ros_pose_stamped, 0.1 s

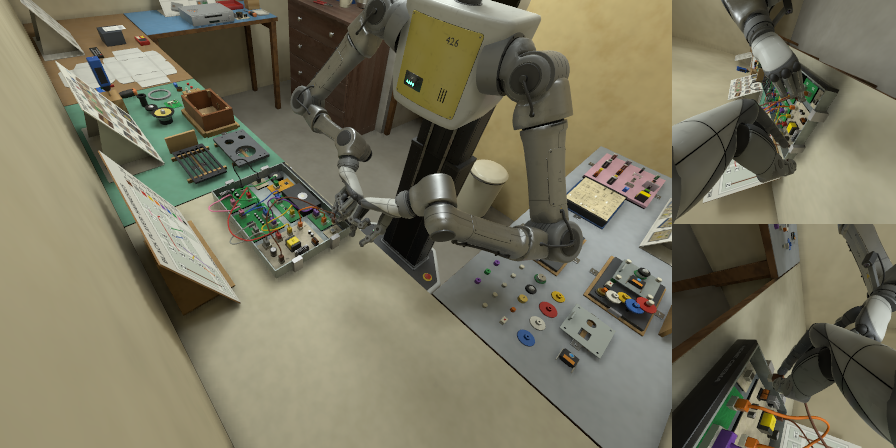R 447 26 79, 71 3 -71, 0 100 4, 0, tips 17 39 134, 17 60 135, 7 49 67, -11 47 60. L 487 159 144, 57 0 -82, 0 100 0, 11, tips 15 -31 135, 16 -70 136, 7 -47 80, -11 -44 71. Base. Camera 896 491 760, -47 -48 -74, -77 63 7
right_pose: {position: {x: 0.4470, y: 0.0261, z: 0.0790}, orientation: {x: 0.007, y: 0.924, z: 0.017, w: 0.383}}
right_gripper: {position: 0.0000}
right_thumb: {thumb_x: 0.0166, thumb_y: 0.0388, thumb_z: 0.1339}
right_index: {index_x: 0.0175, index_y: 0.0604, index_z: 0.1354}
right_middle: {middle_x: 0.0070, middle_y: 0.0493, middle_z: 0.0671}
right_ring: {ring_x: -0.0108, ring_y: 0.0473, ring_z: 0.0599}
left_pose: {position: {x: 0.4871, y: 0.1593, z: 0.1442}, orientation: {x: -0.001, y: 0.954, z: 0.000, w: 0.300}}
left_gripper: {position: 0.0108}
left_thumb: {thumb_x: 0.0154, thumb_y: -0.0314, thumb_z: 0.1346}
left_index: {index_x: 0.0162, index_y: -0.0698, index_z: 0.1359}
left_middle: {middle_x: 0.0070, middle_y: -0.0470, middle_z: 0.0802}
left_ring: {ring_x: -0.0107, ring_y: -0.0436, ring_z: 0.0711}
base: {forward: 0.0000, left: 0.0000, turn_left: 0.000}

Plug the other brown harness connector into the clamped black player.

right_pose: {position: {x: 0.4469, y: 0.0257, z: 0.0619}, orientation: {x: 0.007, y: 0.924, z: 0.019, w: 0.382}}
right_thumb: {thumb_x: 0.0191, thumb_y: 0.0703, thumb_z: 0.1194}
right_index: {index_x: 0.0234, index_y: 0.0289, index_z: 0.1189}
right_middle: {middle_x: 0.0070, middle_y: 0.0495, middle_z: 0.0665}
right_ring: {ring_x: -0.0108, ring_y: 0.0473, ring_z: 0.0602}
left_pose: {position: {x: 0.4871, y: 0.1598, z: 0.1442}, orientation: {x: -0.001, y: 0.954, z: 0.000, w: 0.300}}
left_gripper: {position: 0.0111}
left_thumb: {thumb_x: 0.0154, thumb_y: -0.0313, thumb_z: 0.1346}
left_index: {index_x: 0.0161, index_y: -0.0696, index_z: 0.1359}
left_middle: {middle_x: 0.0062, middle_y: -0.0471, middle_z: 0.0801}
left_ring: {ring_x: -0.0107, ring_y: -0.0436, ring_z: 0.0712}
